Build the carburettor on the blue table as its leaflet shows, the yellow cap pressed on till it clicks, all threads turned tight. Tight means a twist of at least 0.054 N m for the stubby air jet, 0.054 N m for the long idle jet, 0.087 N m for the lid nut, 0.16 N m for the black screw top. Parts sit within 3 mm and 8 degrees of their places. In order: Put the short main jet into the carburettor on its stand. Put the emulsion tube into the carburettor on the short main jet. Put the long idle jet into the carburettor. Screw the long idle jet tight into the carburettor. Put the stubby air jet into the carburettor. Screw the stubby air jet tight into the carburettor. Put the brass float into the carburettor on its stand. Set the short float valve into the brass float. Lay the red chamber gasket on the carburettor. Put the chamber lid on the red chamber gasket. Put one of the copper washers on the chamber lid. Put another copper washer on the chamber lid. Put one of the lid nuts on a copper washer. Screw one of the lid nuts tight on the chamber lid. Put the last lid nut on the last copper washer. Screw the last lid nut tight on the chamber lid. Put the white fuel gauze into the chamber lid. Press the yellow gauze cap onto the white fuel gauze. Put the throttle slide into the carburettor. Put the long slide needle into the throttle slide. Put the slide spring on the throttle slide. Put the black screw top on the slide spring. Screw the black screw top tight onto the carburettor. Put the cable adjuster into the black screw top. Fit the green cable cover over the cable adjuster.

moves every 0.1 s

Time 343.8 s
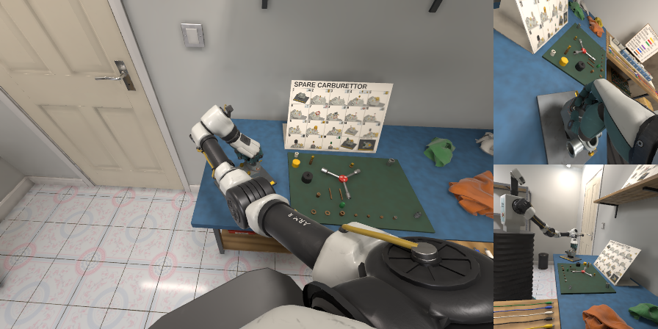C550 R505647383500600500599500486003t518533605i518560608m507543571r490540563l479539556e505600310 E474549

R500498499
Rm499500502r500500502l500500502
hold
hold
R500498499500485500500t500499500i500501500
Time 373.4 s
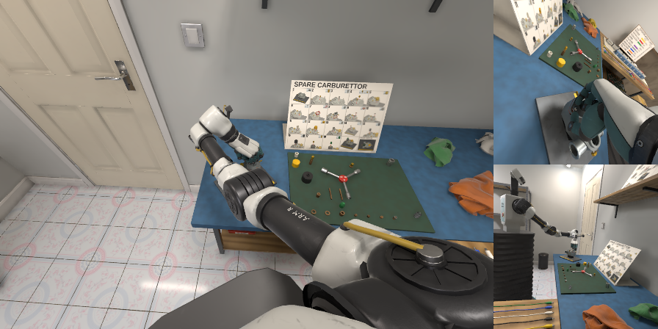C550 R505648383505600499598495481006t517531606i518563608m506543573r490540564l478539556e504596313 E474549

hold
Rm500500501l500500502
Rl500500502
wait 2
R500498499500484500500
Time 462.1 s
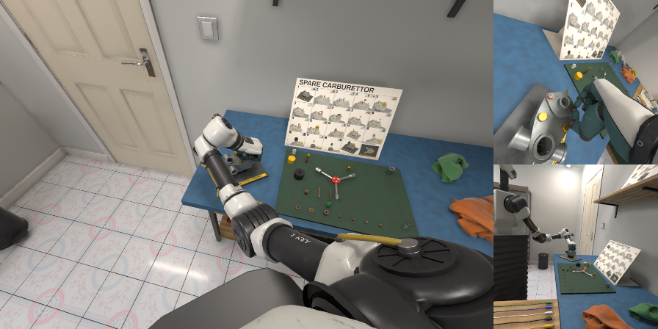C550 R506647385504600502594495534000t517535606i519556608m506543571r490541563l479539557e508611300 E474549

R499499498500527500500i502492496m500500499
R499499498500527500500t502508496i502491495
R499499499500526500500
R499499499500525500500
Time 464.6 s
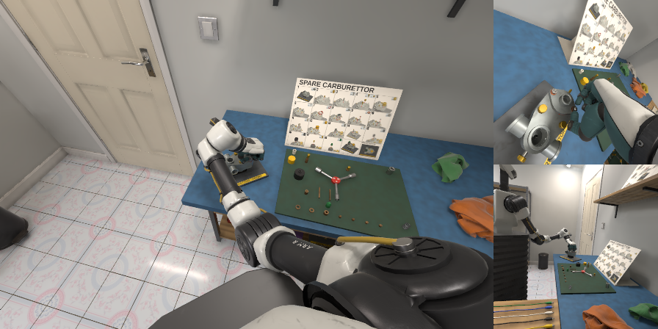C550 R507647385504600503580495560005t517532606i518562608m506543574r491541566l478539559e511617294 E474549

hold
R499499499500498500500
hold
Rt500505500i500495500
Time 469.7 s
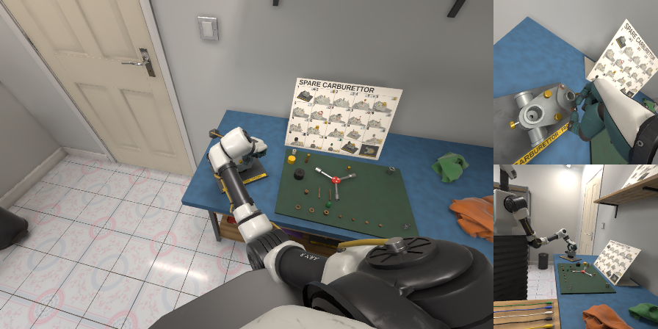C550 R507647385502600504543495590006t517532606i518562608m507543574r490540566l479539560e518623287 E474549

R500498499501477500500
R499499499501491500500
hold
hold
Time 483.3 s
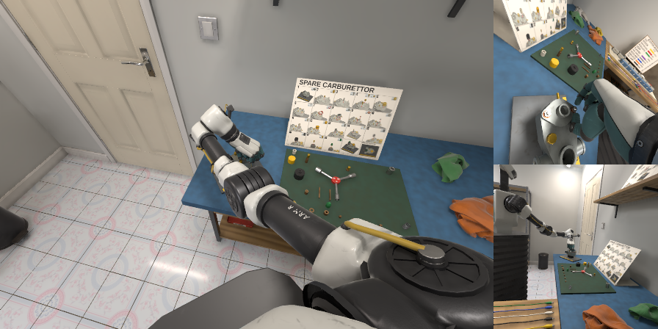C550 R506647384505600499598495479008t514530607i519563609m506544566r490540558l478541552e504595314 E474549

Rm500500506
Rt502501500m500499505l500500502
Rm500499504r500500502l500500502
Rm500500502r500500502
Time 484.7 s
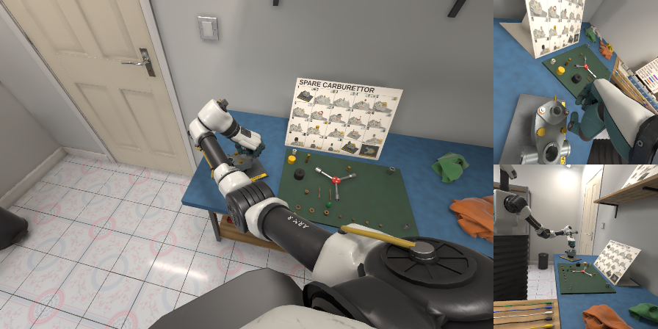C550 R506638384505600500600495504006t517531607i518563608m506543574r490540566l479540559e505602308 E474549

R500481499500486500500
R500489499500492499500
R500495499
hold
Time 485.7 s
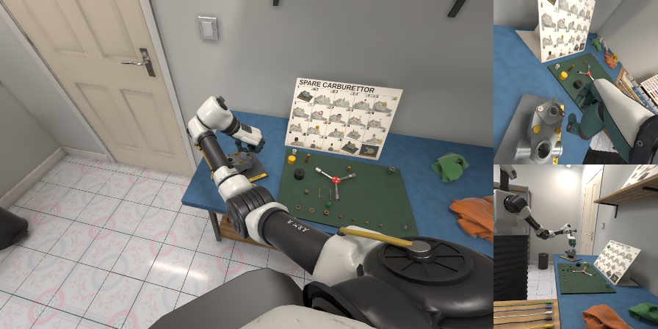C550 R506634384505600500599495514020t518524616i517573620m506544588r490540566l479540559e505604306 E474549

Rt498466507i504530505m501561538
Rt497479500i506516500m502551519
Rt498489497i504508498m502530502
Rt499495499
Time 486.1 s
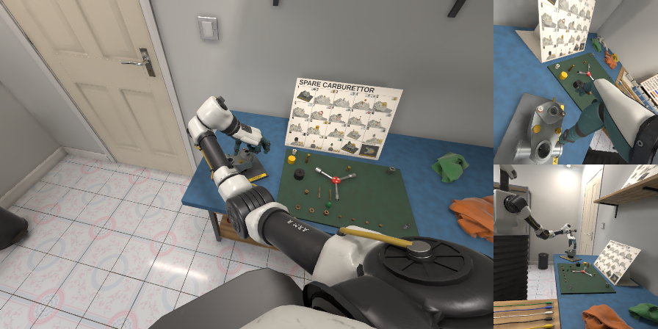C550 R506635384505600500599495513096t515490624i523604625m506603626r490540566l479540559e505604306 E474549

hold
Rt500502501i501500500m500499500
R504498501500495500500t500517501i500490500m500487500
R511498506500488500500i500490500
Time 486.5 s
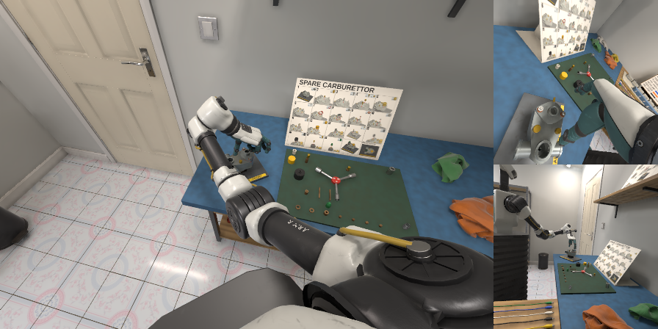C550 R507634384505600500599495516095t515491624i524600626m507603625r490540566l479540559e505604306 E474549

R521499511501480500500t500512500i500491499m500488500
R530500516501472500500i500491499m500488500
R535500519500466500500t500507499i500489500m500488500
R537499520500464500500t500501498i500488500m500488500
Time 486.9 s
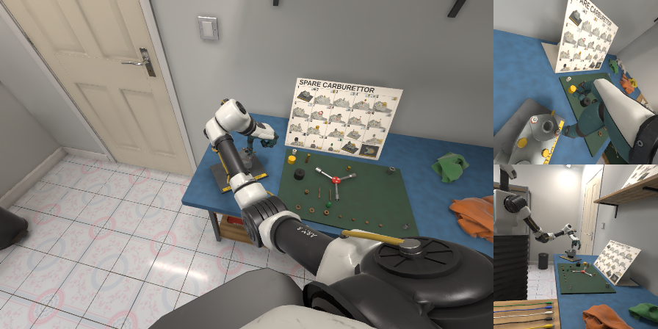C550 R518635391504600502587495550065t515505625i523586625m507585625r490540566l479540559e516612304 E474549

R536499520501465500500t500509499i500488500m500488500
R536499520501465500500t500510500i500488500m500488500
R536499520501464500500t500511500i500495500m500493500
R537499520500464500500t500511500i500495500m500495500
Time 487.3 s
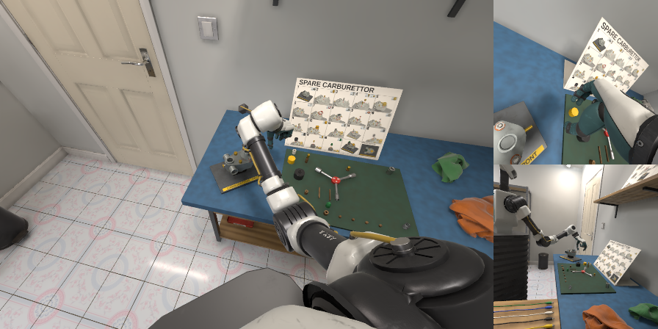C550 R532635400503600504552495585040t515516625i523572625m507572625r490540566l479540559e536617303 E474549

R537500520500464500500t500500499i500499500m500499500
R537500520500464501500t501513498i499490499m499492498r500501498l500500499
R536506520501464501500t500504500i500498500m500499500r500501500l500500501
R536515520501465501500
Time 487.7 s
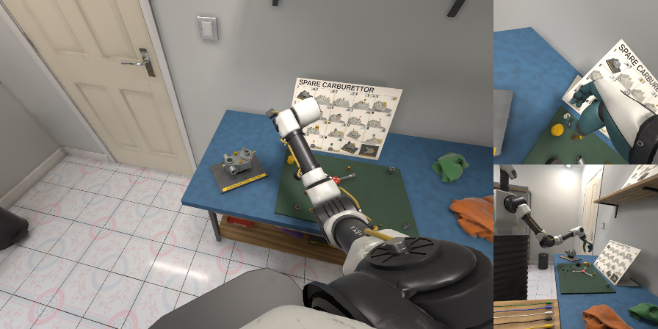C550 R547637409501600504503496600025t515526623i523566625m506566624r490540565l479540559e559612306 E474549

R530528516501472501500t500507499i500498500m500498500r500500501l500499500
R521537511501481501500t500499500i500502500m500501500l500499500
R510536504500490501500
R504526500500496500500
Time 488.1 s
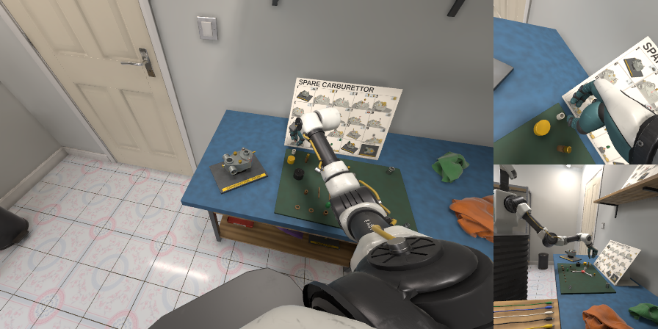C550 R556650414499600504473495596026t515527624i523568625m506568625r490540566l479539559e566607309 E474549

R500516499
R499513498
R499508498
R500503499
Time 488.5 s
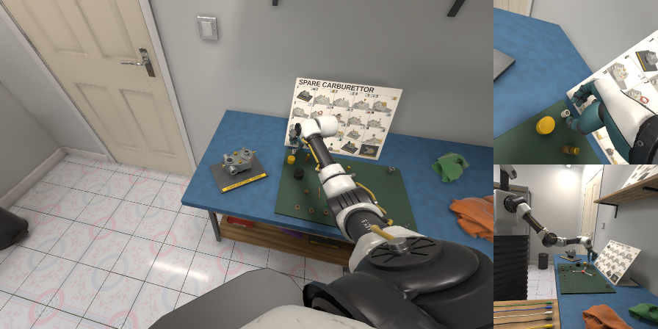C550 R556657414499600505472495596029t515525624i523569625m506569625r490540566l479539560e564608309 E474549

hold
hold
hold
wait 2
R499505498
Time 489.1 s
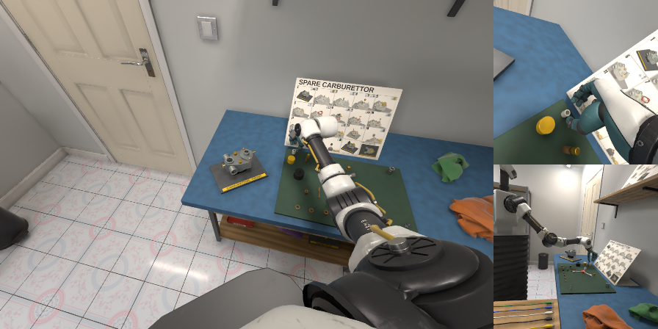C550 R556657414499600505473495596029t515525624i523569625m506569625r490540566l479539560e564608309 E474549

R499512498
R499515498
R499511498
R499505498
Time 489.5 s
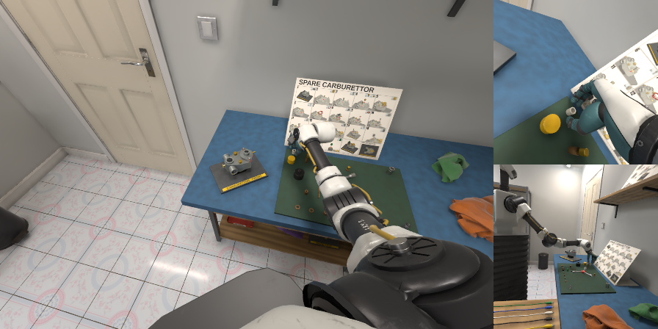C550 R556663414499600504473495596029t515525624i523569625m506569625r490540566l479539560e562609309 E474549

hold
hold
Rt500504500i500496500m500496500
hold
Ri500496500m500496500
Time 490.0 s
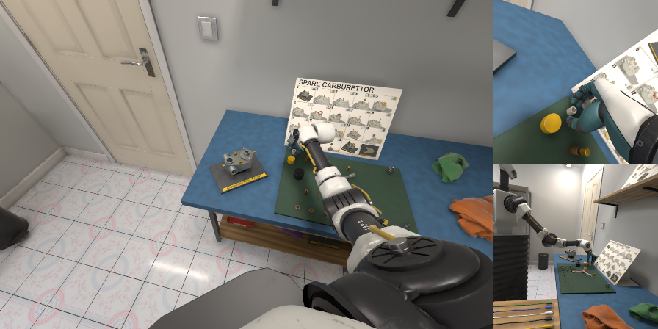C550 R556663414499600505473495596024t515527624i523566625m506566625r490540566l479539560e562609309 E474549

Rt500503500i500495500m500496500
R499498499t500503500m500496500
Ri500495500m500496500
Rt500503500i500495500m500496500
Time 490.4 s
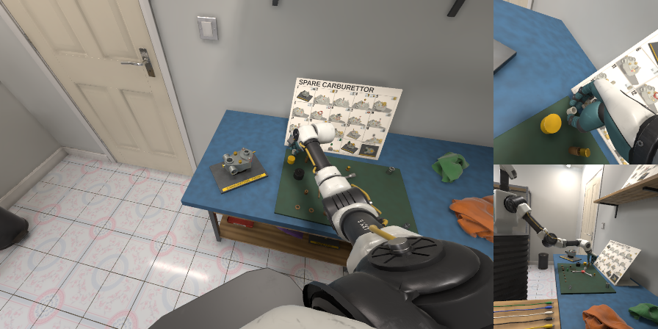C550 R556663414499600505473495596015t515531624i523561625m506562625r490540566l479539560e562609309 E474549

Rt500503500i500495500m500496500
Rt500503500i500495500m500496500
Rt500503500i500495500m500495500
Rt500501500i500499500m500499500
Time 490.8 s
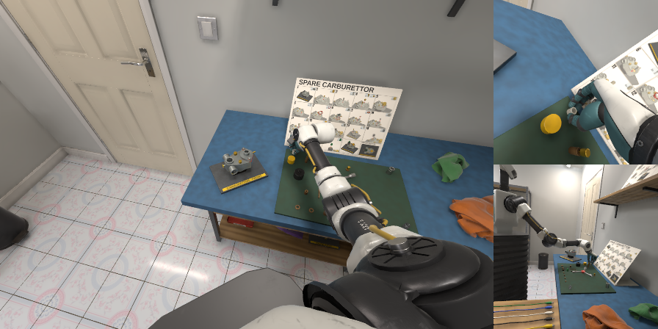C550 R556663414499600505473495596010t515532624i524556626m506558625r490540566l479539560e562609309 E474549

Rt500504499i500499499m500499499r500500498l500501499
Rr500500497l501501498
Rt500506499i500497499m500497499l501500497
Rr500500497l501500497
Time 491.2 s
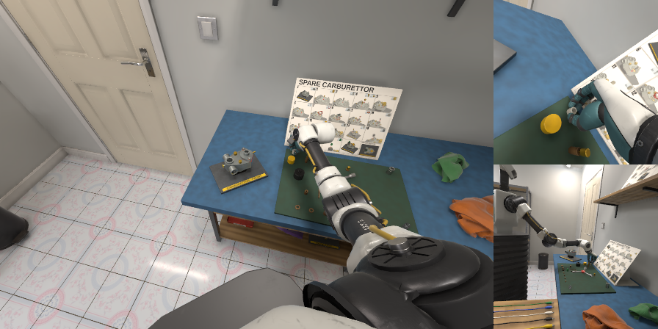C550 R556663414499600505473495596009t515533624i524556625m506558625r490540564l479539558e562609309 E474549

hold
hold
Rr500501498l500501499
R500495499
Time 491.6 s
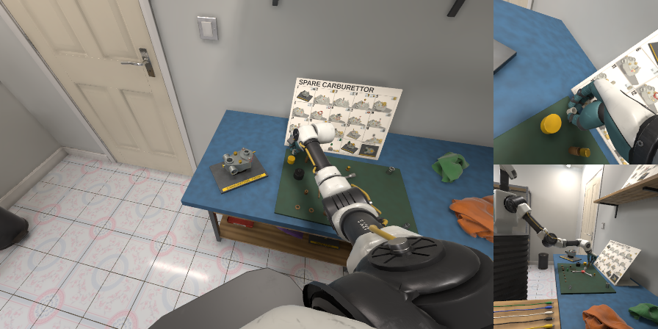C550 R556663414499600505473495596008t515533625i524556625m507558626r490540562l479540555e562609309 E474549

R500491499
R500485498
R499480498
R496471497500498500500
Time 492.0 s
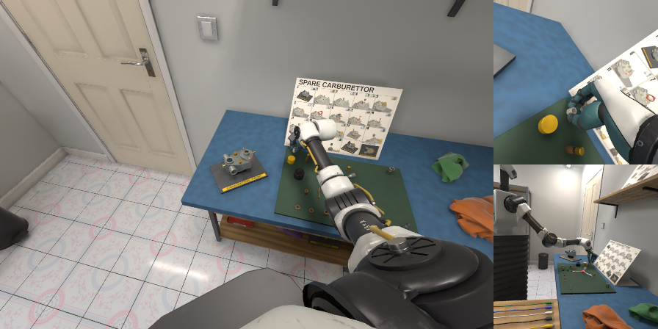C550 R556659414499600505473495596008t515533625i524556625m507558626r490541560l479540555e563608308 E474549

R492458496500495500500
R484450492500489500500t502505499
R473449488500482501500
R461459483500475501500
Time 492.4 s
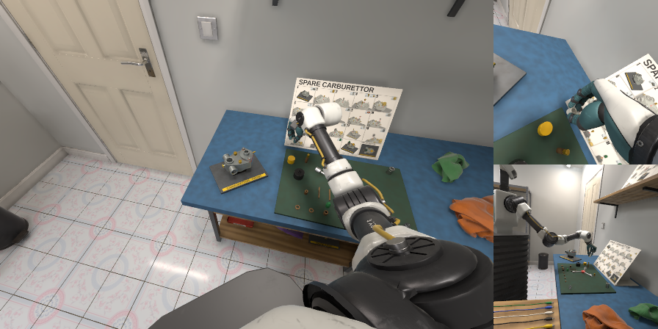C550 R550641411498600505459495591008t516533625i524556625m507557625r490541560l479540555e568606309 E474549

R452472479500469500500
R446485477499466500500
R445493477499465501500
R444497477500464501500
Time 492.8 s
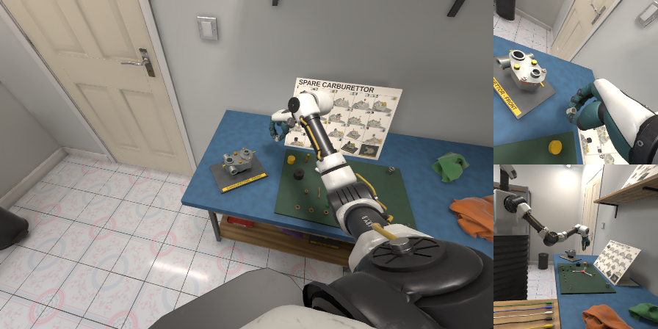C550 R530634403497600503424496564008t516533625i524556625m507557625r490541560l479540555e563606311 E474549

R444498476500464501500
R446498477500465500500
R451498479500468500500
R461500483500475500500
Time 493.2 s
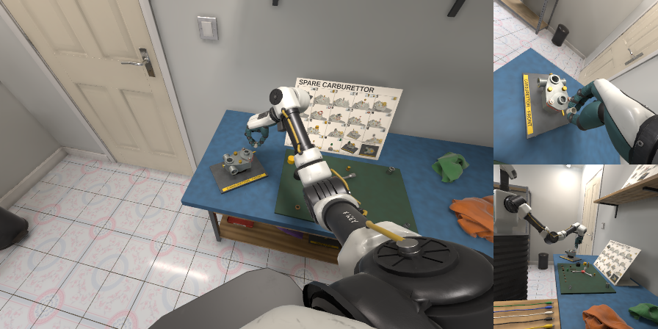C550 R509634394496600502402495521008t516533625i524556625m507557625r490541560l479540555e548606315 E474549

R476504489499485501500
R489505494499493500500
R497502497
hold
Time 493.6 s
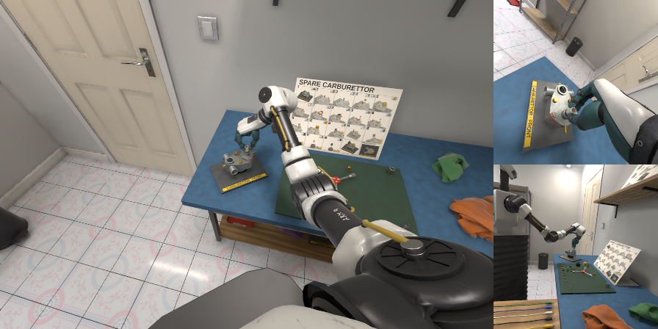C550 R502636391495600500400495507008t516533625i524556625m507557625r490541560l479540555e543605316 E474549

hold
hold
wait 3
R499501499501500499500
R499503499
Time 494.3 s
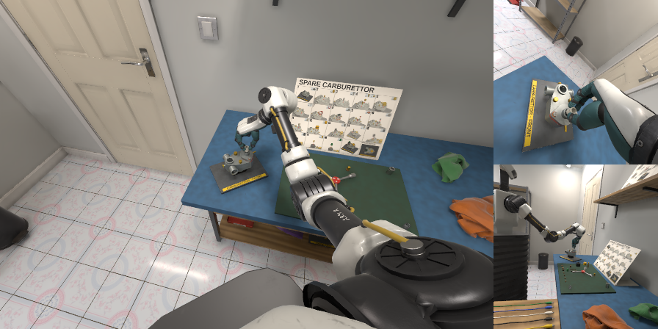C550 R502637391496600501400496507008t516533625i524556625m507557625r490541560l479540555e542605316 E474549

R499503499
R500502499500500499500
R500501499
R499501499
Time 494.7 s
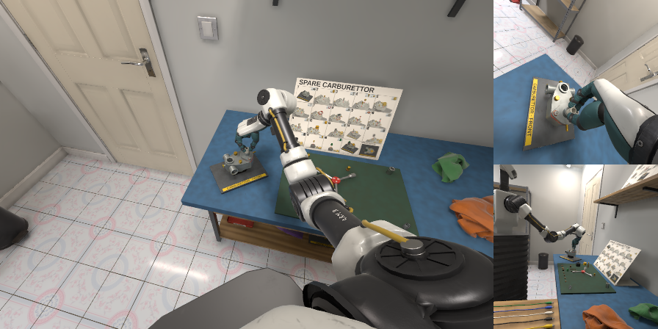C550 R502638391497600500400497507008t516533625i524556625m507557625r490541560l479540555e542605316 E474549

hold
hold
hold
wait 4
R500501498
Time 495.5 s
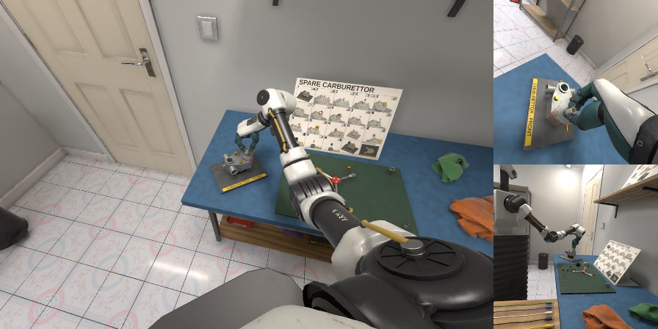C550 R502638391497600501400497507008t516533625i524556625m507557625r490541560l479540555e541605316 E474549

R500503498
hold
R499500499t500504498m500498499
Rt500501500i500499500m500499500
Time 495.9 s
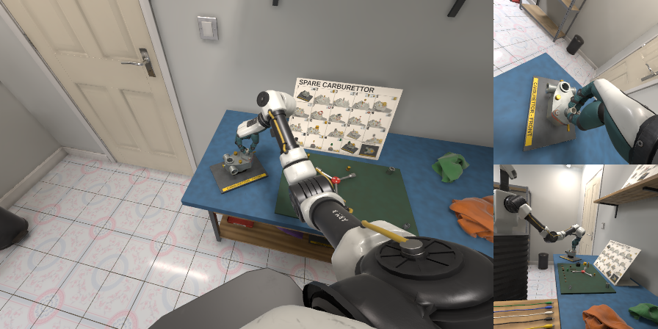C550 R502640391497600501400497507008t516533625i524556625m507557625r490541560l479540555e541606316 E474549

Rt500499500i500501500m500501500
Rt500497500i500504500m500504500
Rt500495500i500506500m500506500
Ri500507500m500508500r500500502l500500502
